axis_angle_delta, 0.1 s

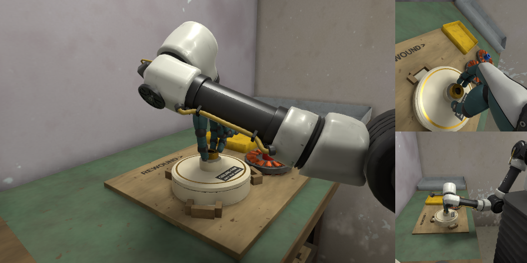R 428 -344 104, 0 0 -100, -5 -100 0, 39, tips 15 19 124, 23 74 125, 6 74 125, -10 40 66, -22 39 59. Base. Camera 231 122 295, 42 -86 -29, -90 -43 -3

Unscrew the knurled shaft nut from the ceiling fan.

position: 0.0 0.0 0.0; rotation: 0.31 0.90 0.30 0.1; gripper: 3.2; thumb: 0.0 0.5 0.0; index: 0.0 -0.4 0.0; middle: 0.0 -0.4 0.0; ring: 0.0 0.0 0.0; little: 0.0 0.0 -0.1
base: 0.0 0.0 0.0
